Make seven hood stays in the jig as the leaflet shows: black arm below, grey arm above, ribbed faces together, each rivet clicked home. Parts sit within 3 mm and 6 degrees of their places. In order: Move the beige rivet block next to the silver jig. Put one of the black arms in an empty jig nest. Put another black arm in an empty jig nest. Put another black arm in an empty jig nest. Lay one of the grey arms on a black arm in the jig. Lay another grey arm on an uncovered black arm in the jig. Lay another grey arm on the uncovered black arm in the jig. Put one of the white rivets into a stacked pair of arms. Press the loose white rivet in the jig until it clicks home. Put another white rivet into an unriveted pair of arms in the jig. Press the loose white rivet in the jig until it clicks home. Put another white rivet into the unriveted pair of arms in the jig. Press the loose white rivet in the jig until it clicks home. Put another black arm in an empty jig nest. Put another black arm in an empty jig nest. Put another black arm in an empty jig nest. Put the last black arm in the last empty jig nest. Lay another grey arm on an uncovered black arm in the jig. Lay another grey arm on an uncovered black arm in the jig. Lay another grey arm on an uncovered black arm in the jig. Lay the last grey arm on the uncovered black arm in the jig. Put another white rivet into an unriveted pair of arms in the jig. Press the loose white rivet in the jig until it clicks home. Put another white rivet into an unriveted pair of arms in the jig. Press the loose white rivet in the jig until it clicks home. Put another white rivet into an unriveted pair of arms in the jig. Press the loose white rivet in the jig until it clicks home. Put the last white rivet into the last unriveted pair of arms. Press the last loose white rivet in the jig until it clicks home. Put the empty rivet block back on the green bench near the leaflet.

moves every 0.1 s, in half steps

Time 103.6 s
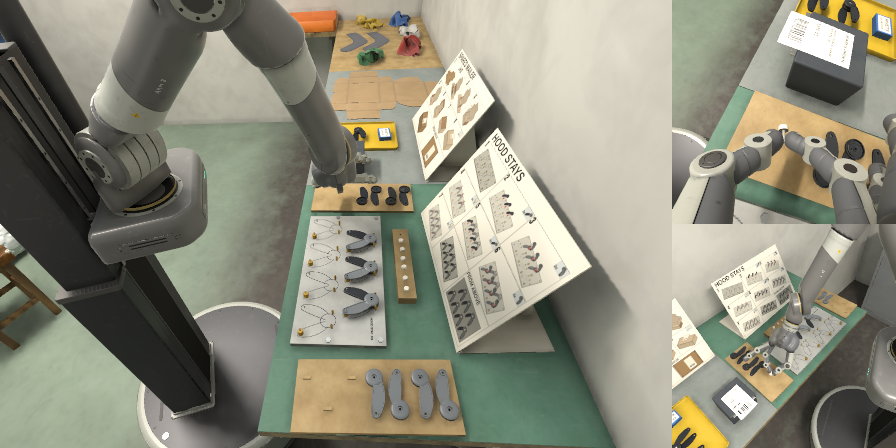C543 R493652457497576565597487521000t500487676i530610668m500511678r470610668e463514373

hold
R498500499
hold
R500502500t500504498r500501500
R500516500t500507497i500499501m500490496r500499501
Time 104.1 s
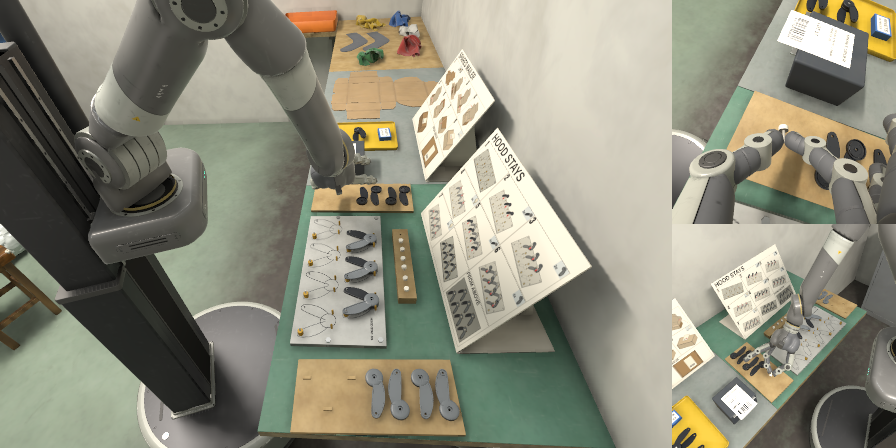C543 R493653456498576565597486520000t500488676i530610668m500511678r470611668e464515370

R500534500t500510496i500494504m500486494r500495503
R500540500i500492505
R500536500i500492504m500486494r500493504
R500526500i500494503r500492504
R500518500t500507497i500496502m500488495r500494503
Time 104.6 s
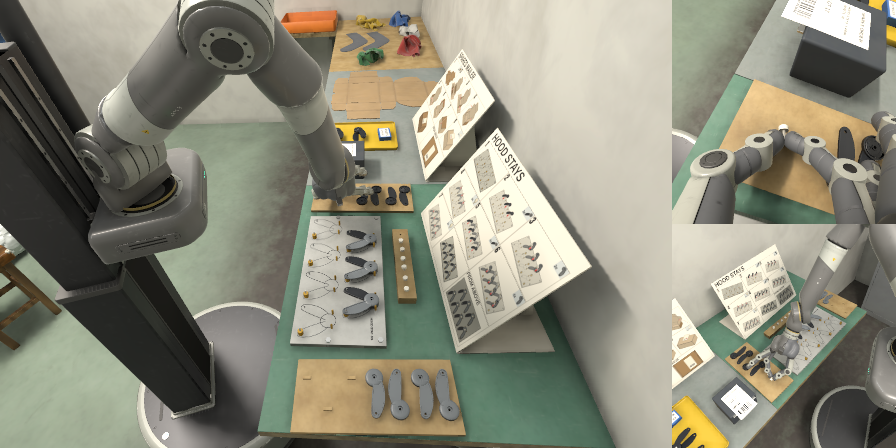C543 R493662457497576565597486520000t500489675i530601673m500510678r470601673e471525366

R500510500t500503499i500501500m500495498r500501500
R500504500t500499500i500503498m500501500r500506497
Rt500498500m500502500r500505497
Rt500497500i500502499m500503500
Rt500496500m500503500
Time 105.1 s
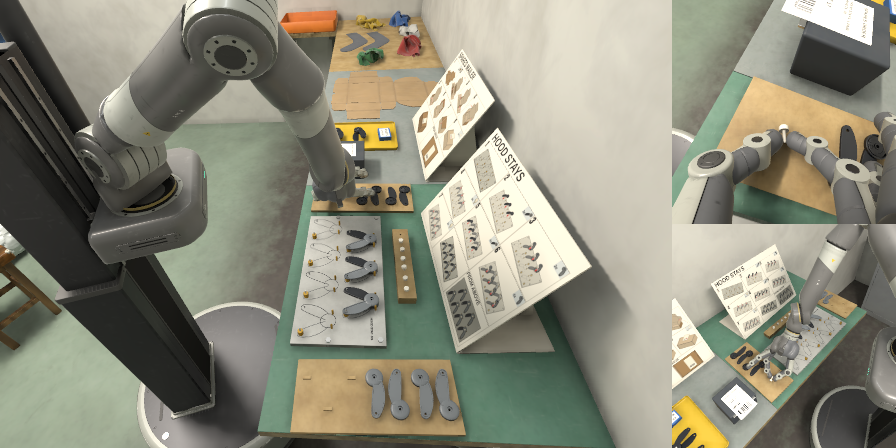C543 R493663457498576565597486520004t500486676i530604672m500513678r470606671e472526365

Rt500493500i500509495m500506500r500508495
Ri500514491r500513491
Ri500515489r500514490
Ri500512491r500511492
Ri500508493r500507494
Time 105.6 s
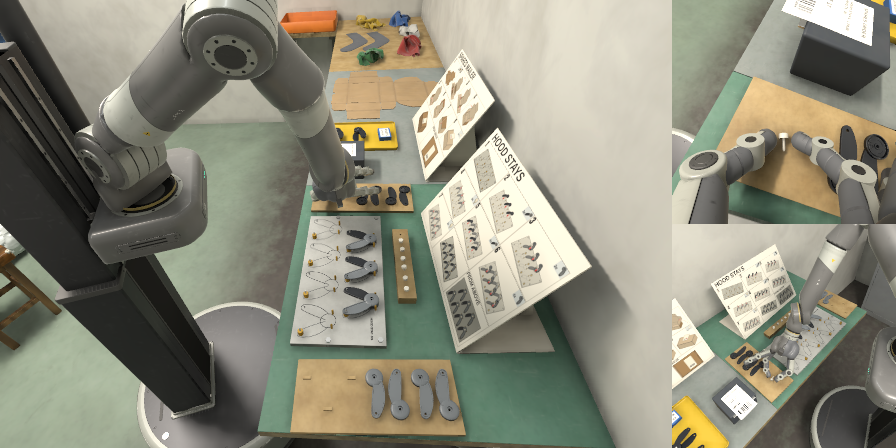C543 R493663457498576565597486520016t500480676i530622660m500519678r470622659e472526365

Rt500499500
Ri500501499r500502498
R500494500
R500488500i500503497
R499482502493500499500i500504496
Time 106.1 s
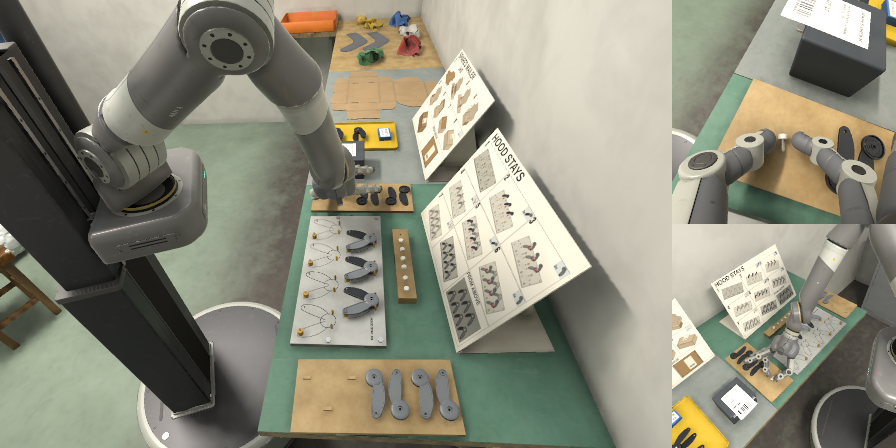C543 R493661456498576565597486520016t500479676i530621661m500519678r470625657e471525366

R498476503486502499500i500505496
R498476506480502499500i500503497
R498482506477502500500i500504496
R499484507476502499500i500502498e459448593
R498484506474502497500e456454590
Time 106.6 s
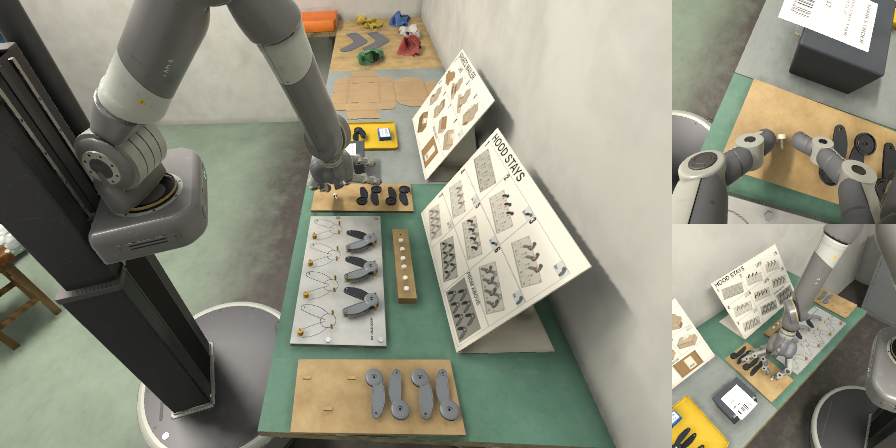C543 R493656458500587549597489520016t500479676i530625657m500519678r470625657e462510387

R498484506474502497500e454458594
R499486507476502499500e452466592
R499490507477502497500e453476588
R499492507475502496500e455482582
R499492507474502497500e458488576
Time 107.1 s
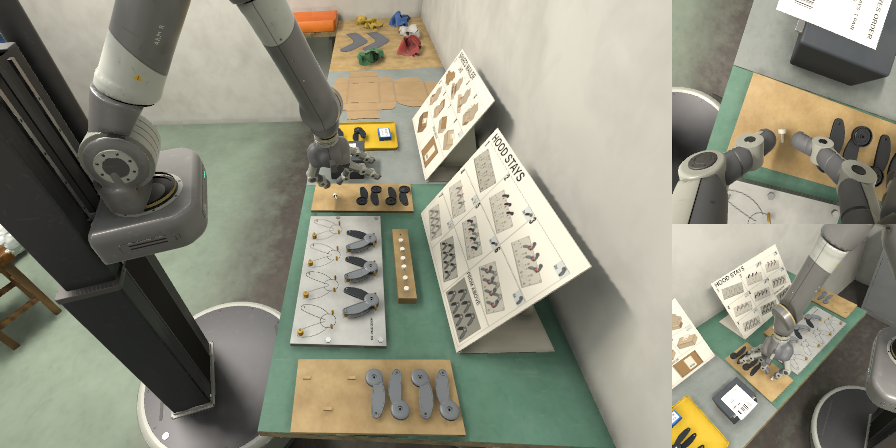C543 R492653459503596528597491520016t500479676i530625656m500519678r470625657e450502409

R501492506476502499500e460492570
R499492504476502499500e462496567
R499492507471502498500e462500570
R498496509467502497500e467508571
R501498508475500496500e477508551
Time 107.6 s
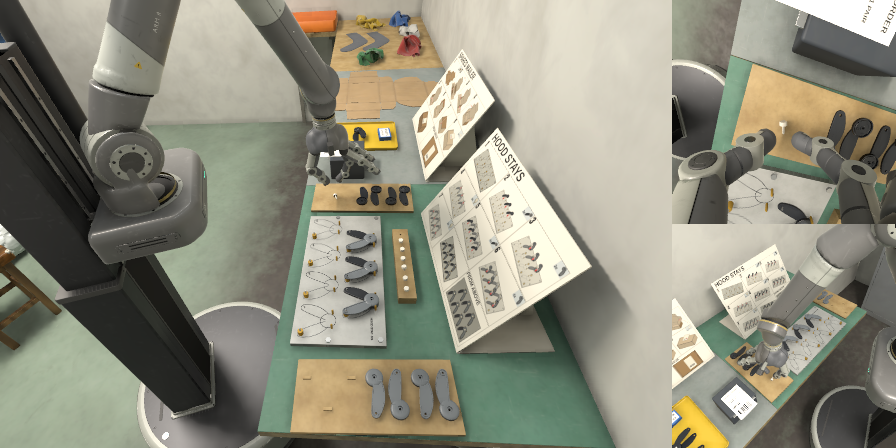C543 R492651461505600504598494520016t500479676i530625656m500519678r470625657e440501427

R502500501488500498500
hold
hold
R502514501499494502500
R506528499498488503500
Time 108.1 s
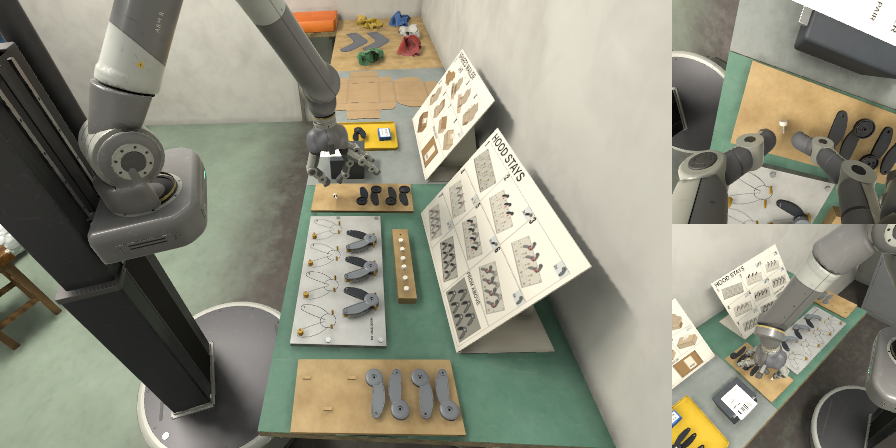C543 R492653460505600501597495523016t500479676i530625656m500519678r470625657e440502430

R507538498498490503500
R503540500500494503500
R500534500
R501526498
R500520500
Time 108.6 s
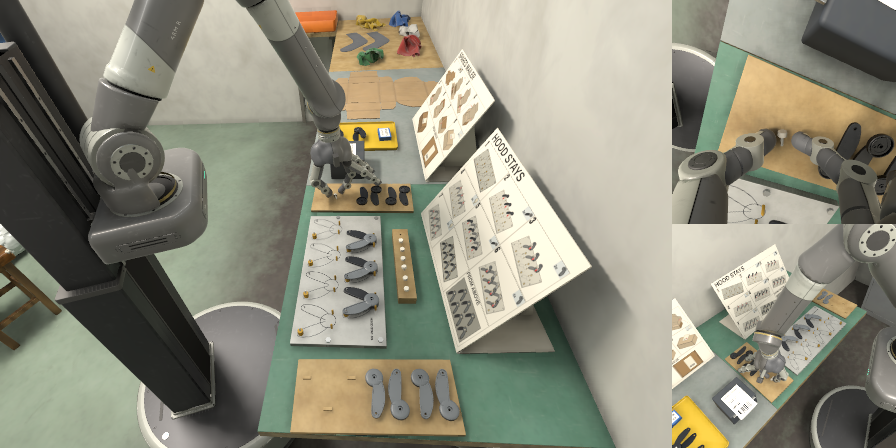C543 R493662460503600501596497527016t500479676i530625656m500519678r470625657e447508433

R499514502
hold
hold
Rt500504500m500495500
hold
Rt500504500m500495500
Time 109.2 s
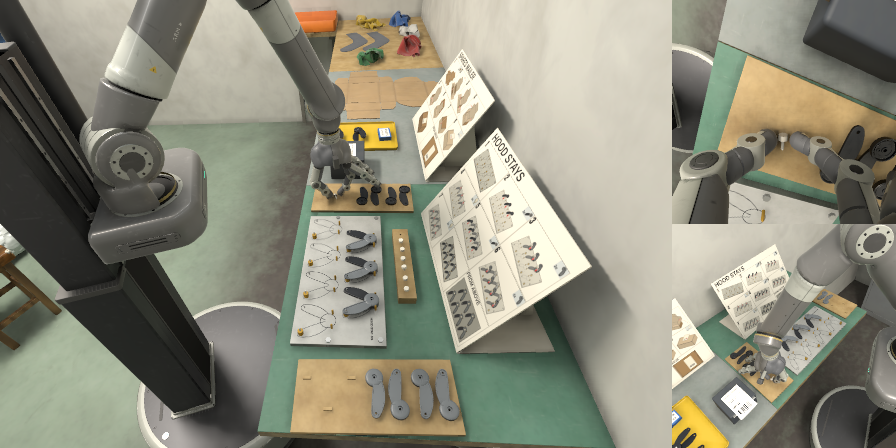C543 R493664460503600501596497527011t500481676i530625656m500516678r470625657e448509434

Rt500505500m500494500
Rt500504500m500495500
Rt500505500m500494500
Rt500501499i500498502m500496498r500498502
Rt500501499i500495505r500495504
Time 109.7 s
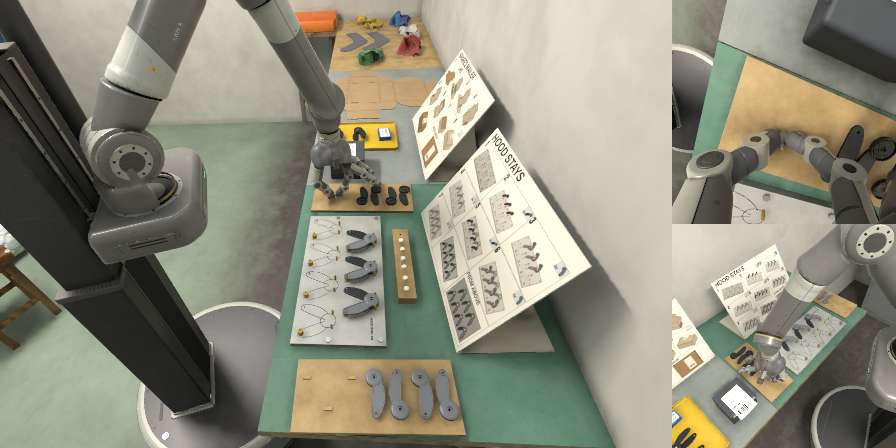C543 R493663460503600501596497527004t500484676i530625657m500512679r470624657e448509434

Ri500493506r500494505
Ri500495504r500494505
hold
Ri500497502m500498499r500497502
hold
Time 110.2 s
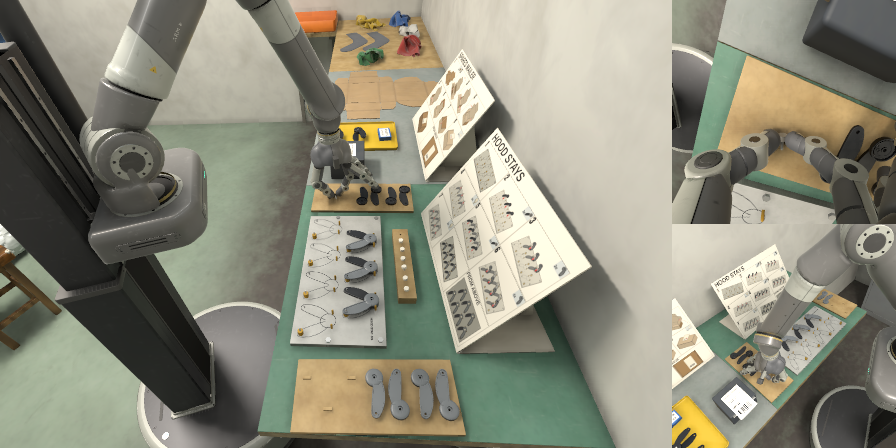C543 R493664460503600501596497527004t500484676i530618663m500511678r470617663e448509434

hold
R500498500
hold
hold
hold
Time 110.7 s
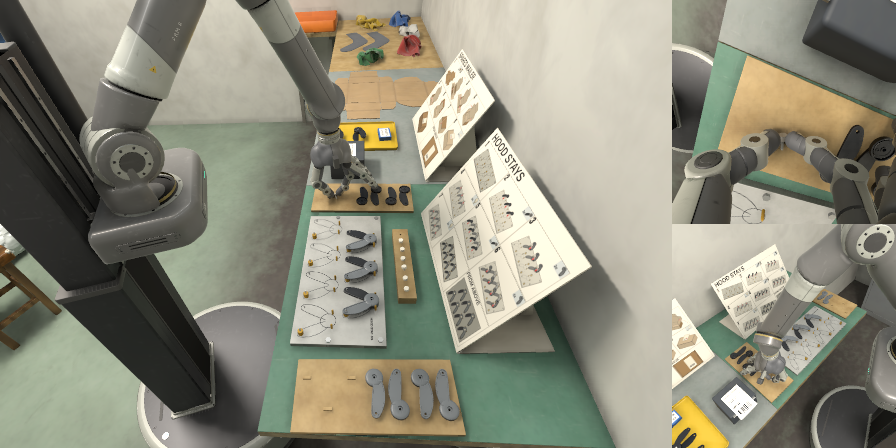C543 R493663460503600501596497527005t500484676i530616664m500512678r470616664e448509434

R500484500
R501466498
R504452495500496500500
R509446489503490500500
R516454480509478502500
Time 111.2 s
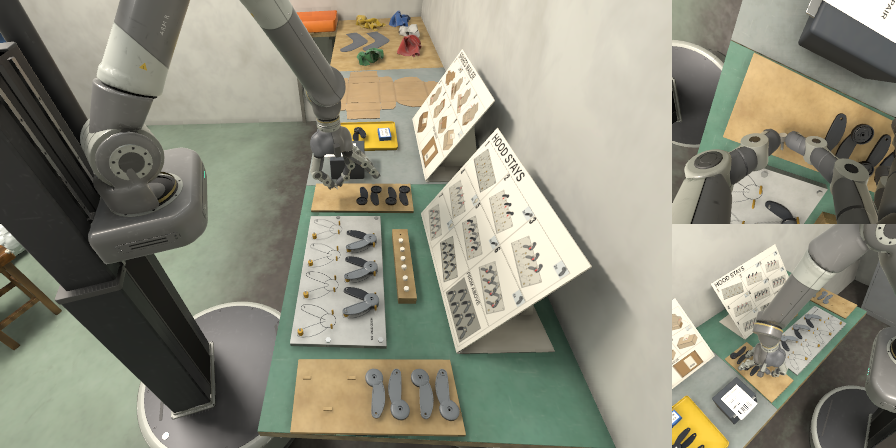C543 R494652459504600503594496533005t500484676i530616664m500512678r470616664e443504429

R524468470512466504500
R529478467512458507500
R529484467514454508500
R529488467515450510500
R534490463516444512500
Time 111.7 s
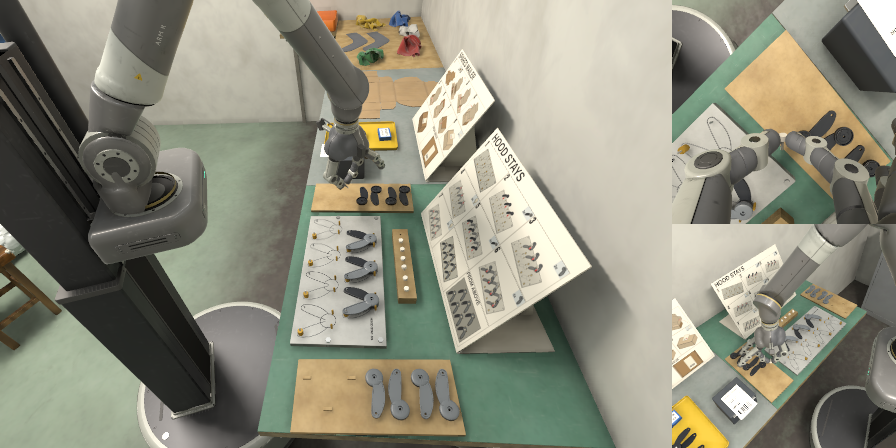C543 R501647451494599514575495566005t500484676i530616664m500512678r470616664e450502411

R540492460516440515500
R542494460515434520500
R546494458513426523500
R551498459510422526500
R550502460506422528500
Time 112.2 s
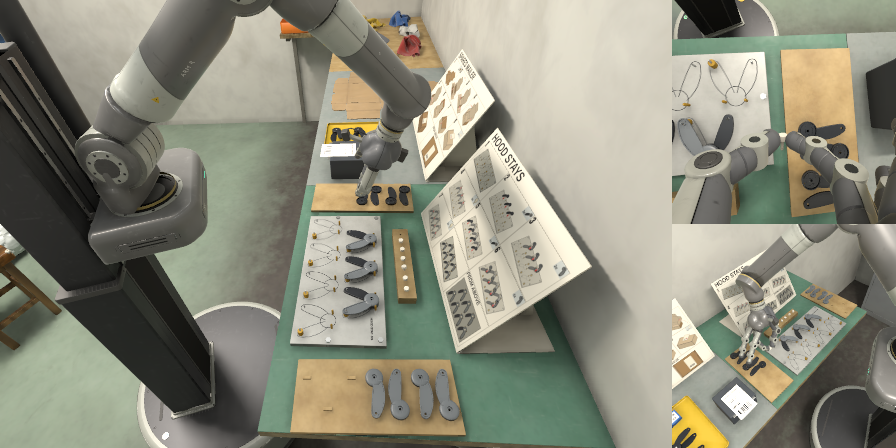C543 R514645439463592511512493599005t500484676i530616664m500512678r470616664e469516398

R547504463503422528500
R545504466499422527500
R542506470494422526500
R541510471487418526500
R538514471483416525500
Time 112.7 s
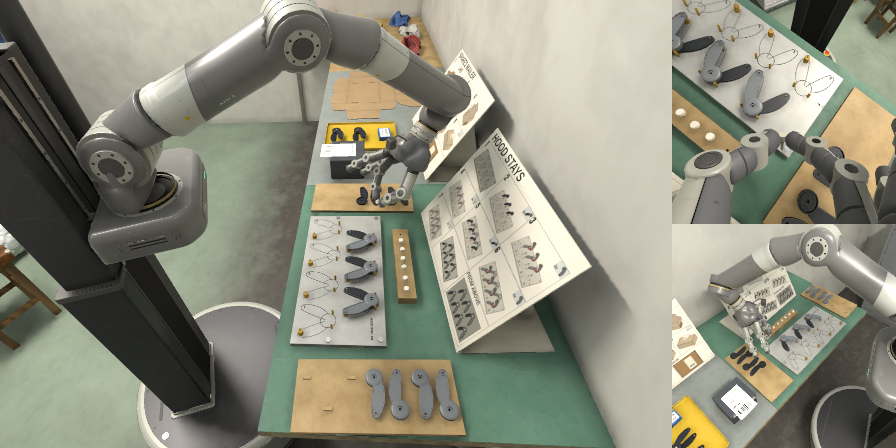C543 R525646428446579471442490581005t500484676i530616664m500512678r470616664e484540408

R535516472480414522500
R532518469475414519500
R528520468473420514500
R524522470474426510500
R520522475479440507500
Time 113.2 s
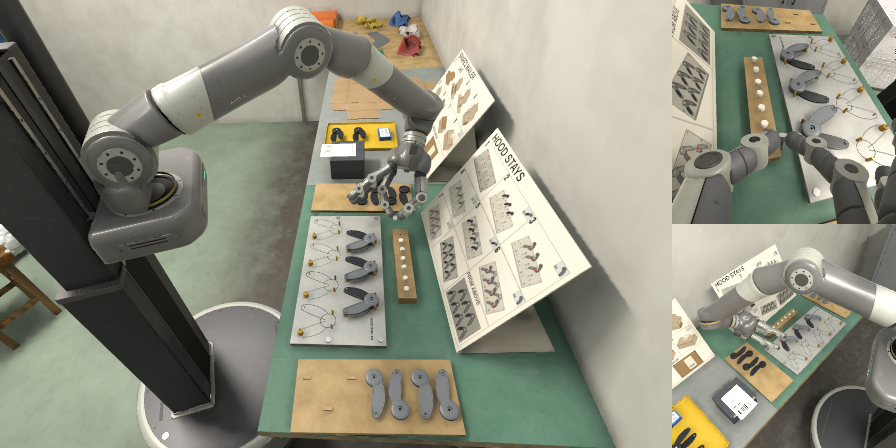C543 R534651418474562426404488523005t500484676i530616664m500512678r470616664e483550427

R516524480485454503500
R512526484490472500500
R507526491494486498500
R504516495498492499500
hold
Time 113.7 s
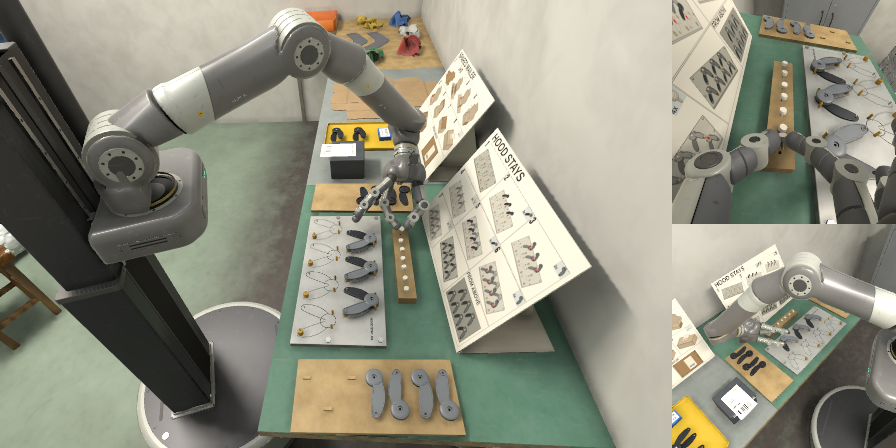C543 R537656415489557419401488505005t500484676i530616664m500512678r470616664e482552431

hold
hold
R501508493
R501516486
R501516493
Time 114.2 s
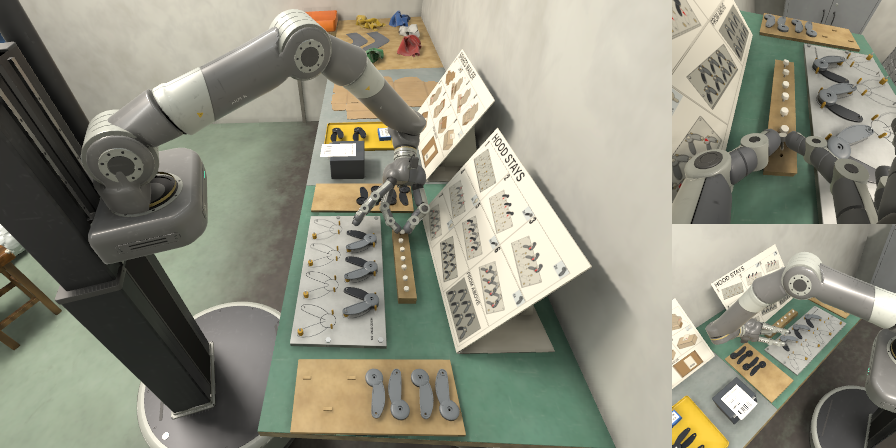C543 R537658413489557419401488505005t500484676i530616664m500512678r470616664e483552430

R500510503
R501506506
R500504503
hold
hold
R499502502
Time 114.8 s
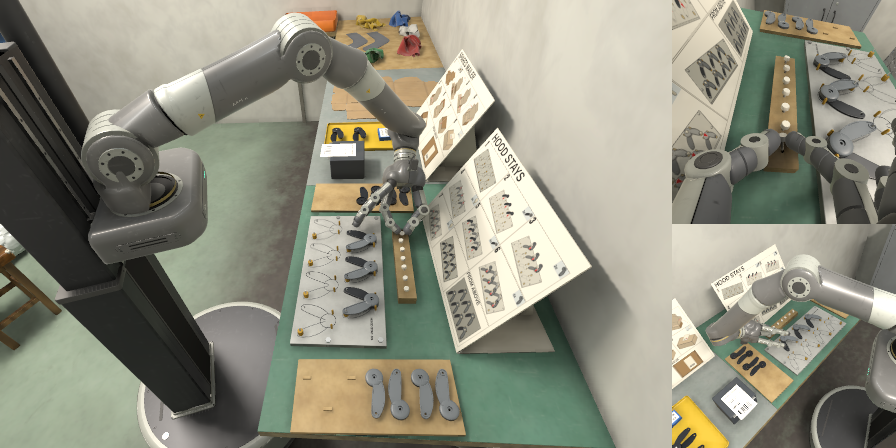C543 R537660414489557419401488505005t500484676i530616664m500512678r470616664e483554431

R498504503
R499504504i500501500r500501500
R500504503i500501499m500498500r500501499
R500502503i500501499r500501499
Ri500503497r500501499
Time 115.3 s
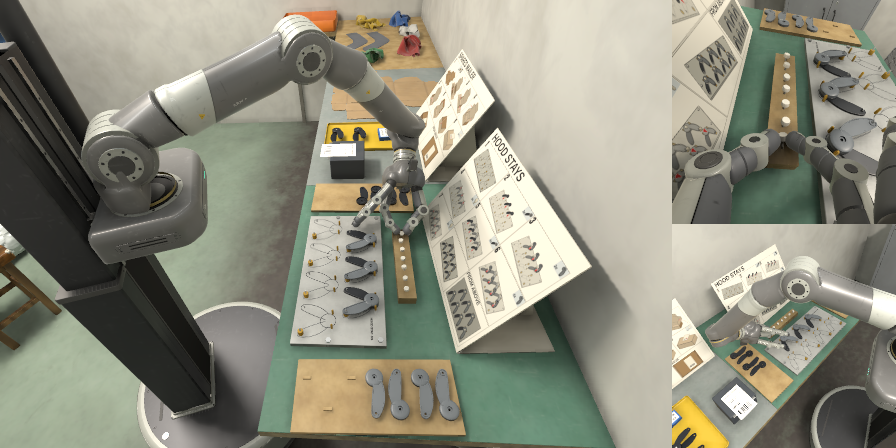C543 R537661415489557419401488505005t500484676i530614666m500512679r470617663e483555432

R499500504m500498499r500502499
R499500504r500502499
Rr500501499
R499500502i500506495
R499500504
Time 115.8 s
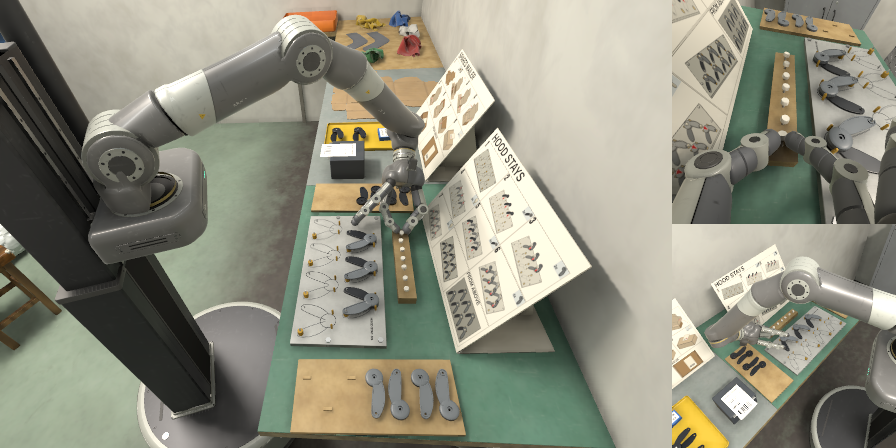C543 R537661416489557419401488505004t500484676i530617664m500511678r470619662e483555432

Rr500501499
R500500503
R499500502m500498499
R499500502
R500500503
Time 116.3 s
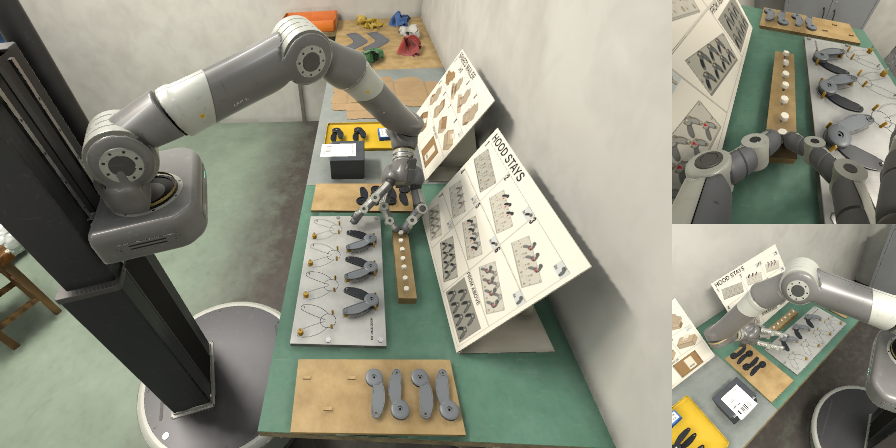C543 R536661417489557419401488505002t500485675i530619662m500510677r470620661e483555433

R500500503
hold
Rt500504501i500505495m500497501r500505496
hold
Rt500504500
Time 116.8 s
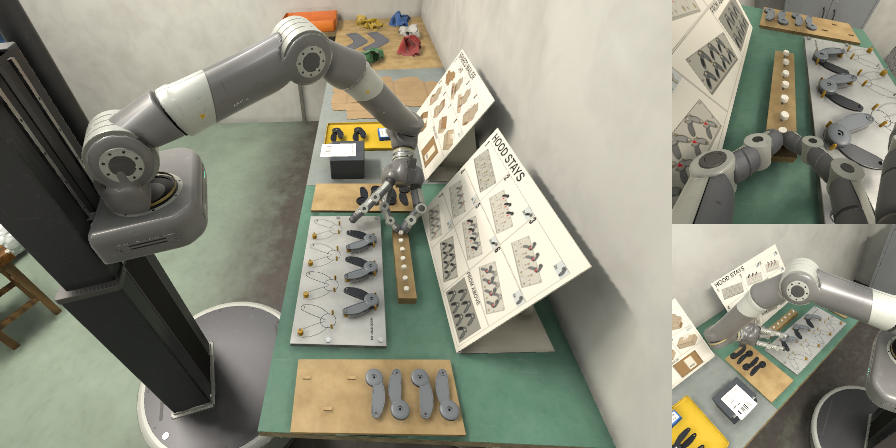C543 R536661417489557419401488505000t500487676i530619662m500508679r470624658e483555433

Rt500501499m500498499r500501499
Ri500505496m500500499
hold
Rt500495500m500506500
Rt500490500m500512500
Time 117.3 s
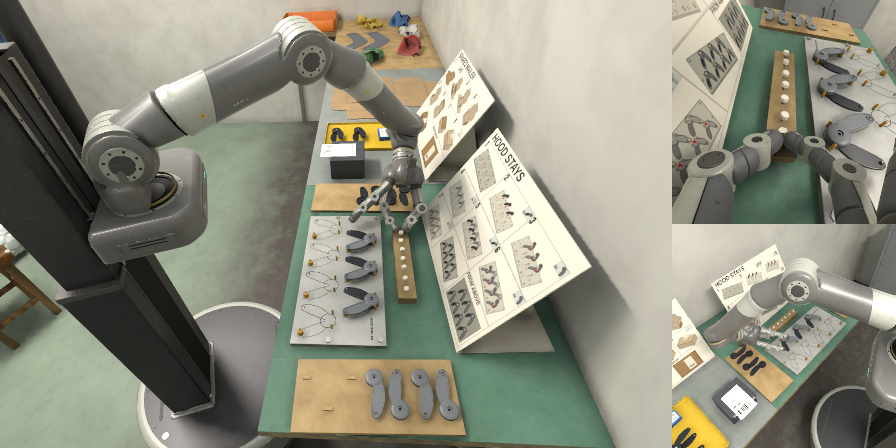C543 R536661417489557419401488505003t500485676i530623659m500511678r470624657e483555433

Ri500502498
Rt500494500m500507500
Ri500502498
Ri500503497
hold
R500498500
R500496500i500504496
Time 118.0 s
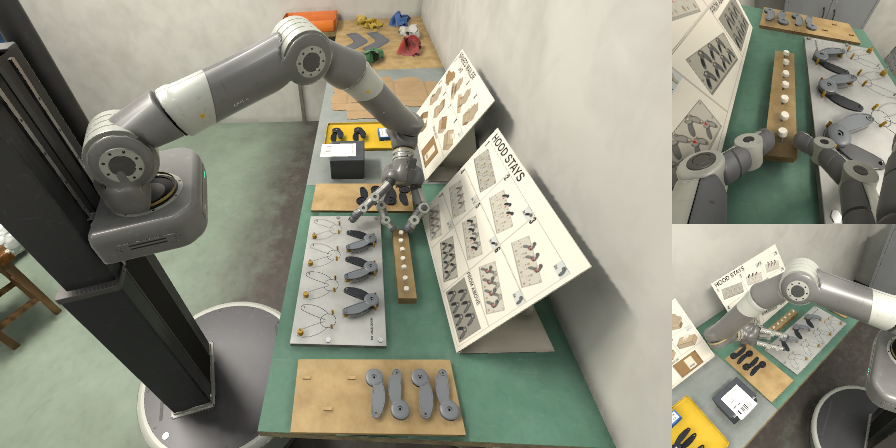C543 R536661417489557419401488505019t500478676i530622660m500520678r470624657e483555433

R500492500
R500490500
R500486500
R498486499
R500490500
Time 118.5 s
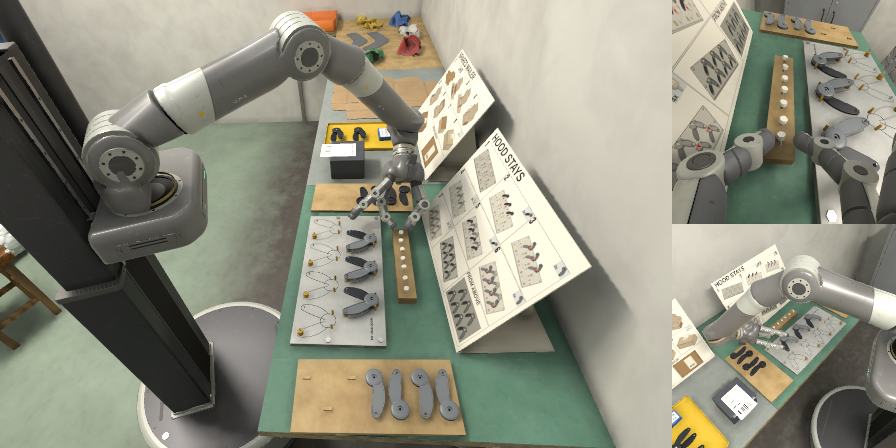C543 R536658417489557419401488505019t500478676i530622659m500520678r470624657e482553433

hold
hold
hold
R500488497511502499500
R501478493525504497500
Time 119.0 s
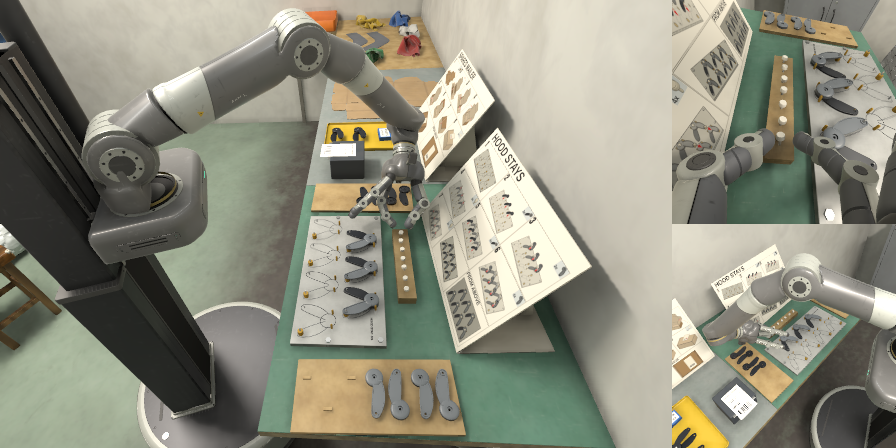C543 R537656418489560421401488505019t500478676i530622659m500520678r470624657e482550431

R500476487541508497500i500503497
R501480486551510497500i500504496
R502482484558512495500
R501484483561512494500
R501488480561510494500i500503497
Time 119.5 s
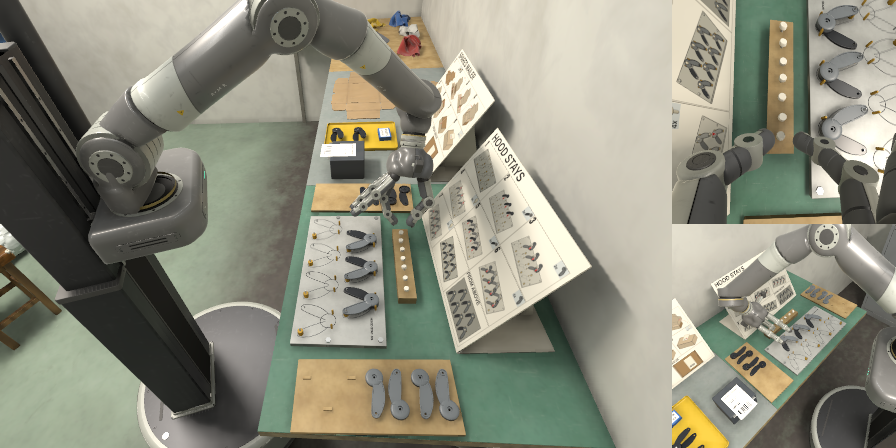C543 R537652414486589457401489509019t500478676i530622660m500520678r470624657e479530403

R499492482559510493500
R499496482556510494500
R499498482556510494500
R499502482556510494500i500503497
R499506482555510492500
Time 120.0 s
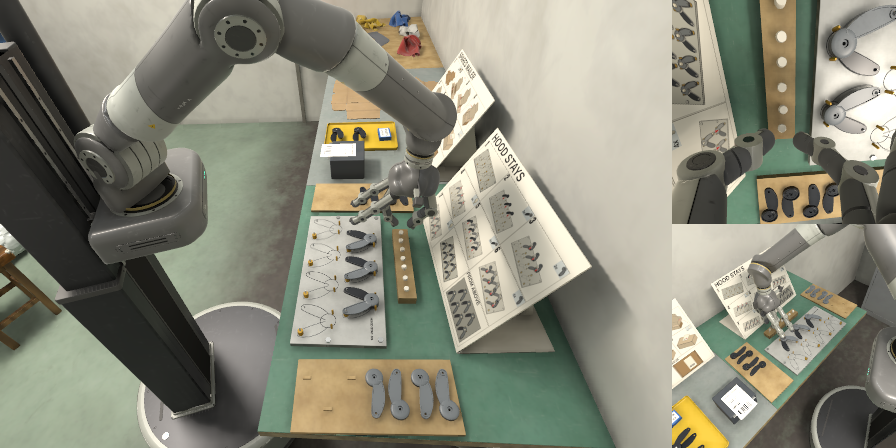C543 R537651411491599508401490512019t500478676i530621661m500520678r470624657e472524370

R500512484546508493500
R500516490535506495500i500503497e481544401
R501512496521502496500e488536432
R500504497i500503497e494516472
Ri500503497e498504493
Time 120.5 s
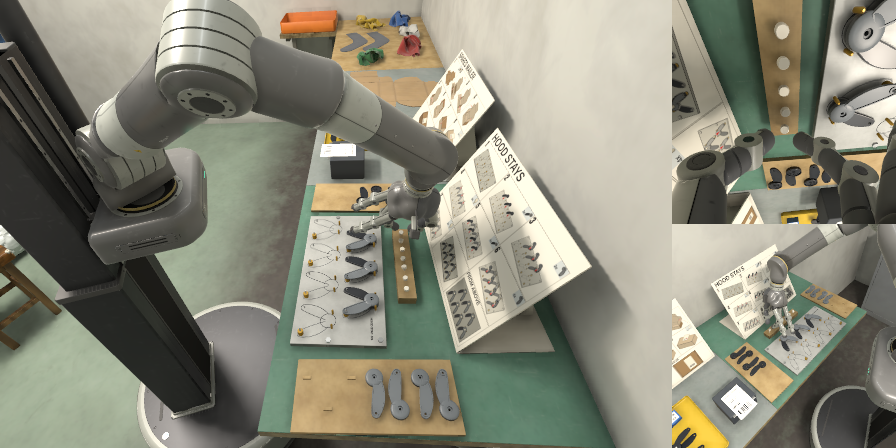C543 R537654409496594533401490514019t500478676i530619662m500520678r470624657e468532350

Ri500506494
hold
R499514502e503514490
R497528508503502500500e508530481
R498530509e510528485
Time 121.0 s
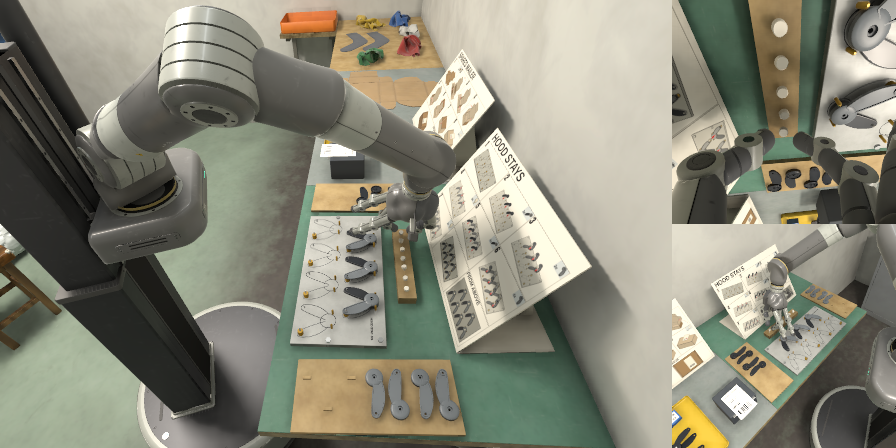C543 R536657410496594534401490514019t500478676i530619662m500520678r470624657e468535347

R499520507e508516496
R499510504e504508501
hold
hold
Rt500502500m500498500
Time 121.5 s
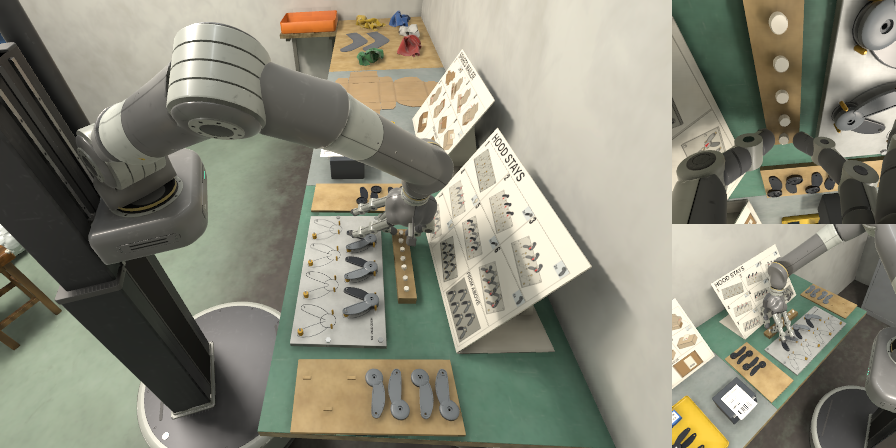C543 R536660411496594535402490514019t500478676i530619662m500520678r470624657e469537347

Rt500505500m500495500
hold
Rt500505500m500495500
Rt500505500m500495500
Rt500499500m500495500
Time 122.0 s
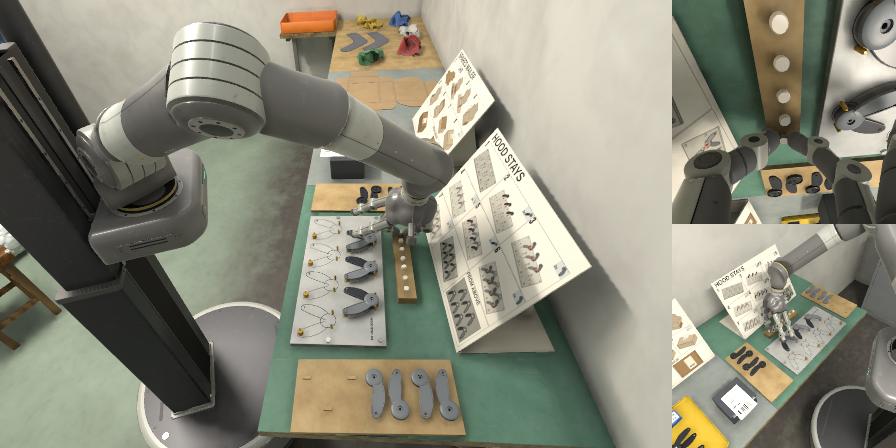C543 R536660411496594535402490514008t500483676i530619662m500514678r470624657e469537347

Rt500498500m500495500
Rm500495500
Rt500502500m500498499
Rt500506498i500503497m500494497r500496504
Ri500499501r500493506
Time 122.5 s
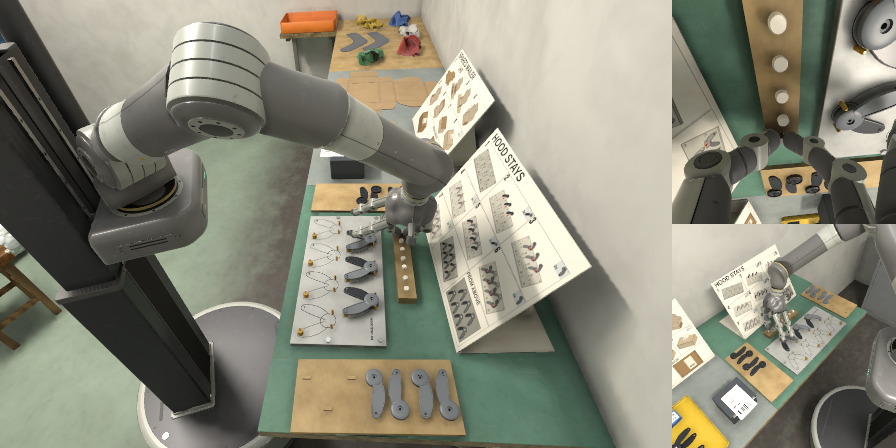C543 R536660411496594535402490514001t500484675i530618663m500509677r470623659e469537347

Rt500504499i500497502m500496498r500493506
Rt500501500m500498499r500493506
Rr500494505
Ri500503497r500496503
Rr500501499
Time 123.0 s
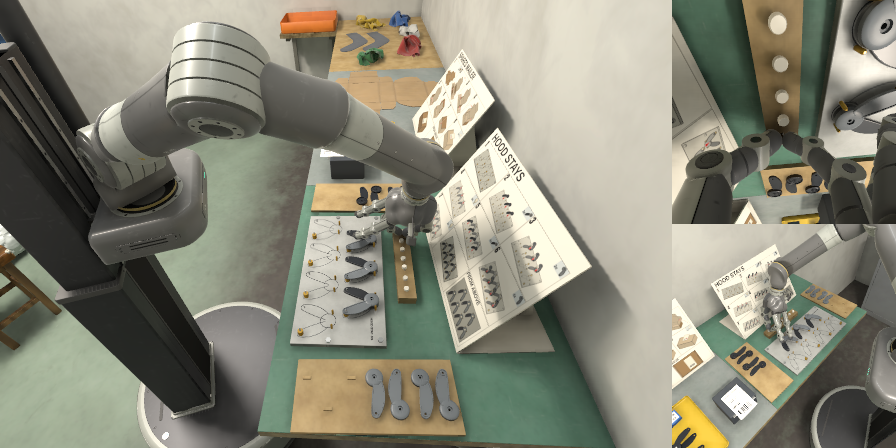C543 R536660411496594535402490514000t500486675i530610669m500508677r470614666e469537347

hold
hold
Rt500501500
Ri500506495
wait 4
R500500500i500506496
Rt500502499r500503498
Rm500497499
Ri500503498
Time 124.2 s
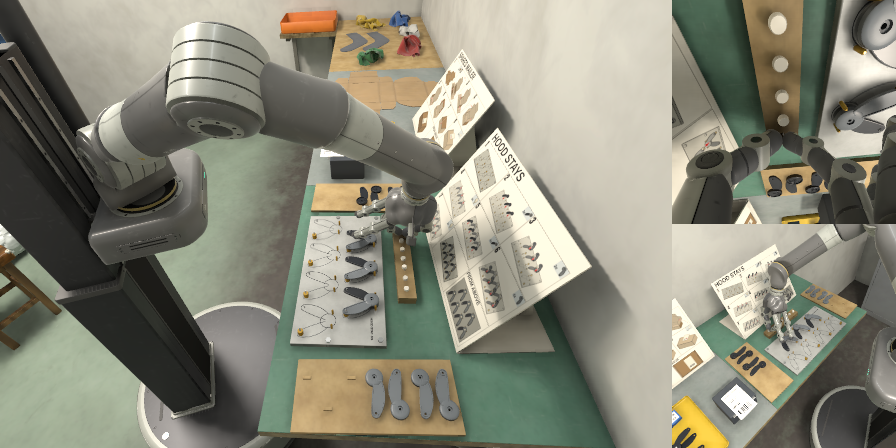C543 R536660411496594535402490514000t500486675i530614666m500508677r470614666e469537347

Ri500501499
hold
Rr500499501
Ri500497502
Ri500496503m500497499
Ri500496503r500499501
